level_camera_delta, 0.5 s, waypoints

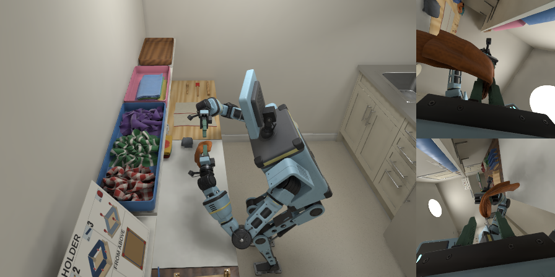R -2 1021 1346, 4 19 -98, -1 98 19, 43. L 3 1046 1234, -4 -21 98, -19 -96 -21, 13. Base. Camera 1348, 1 62 78, 100 -2 0

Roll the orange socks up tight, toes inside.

R500500501501501492503 L501500500499498510499 B500500500
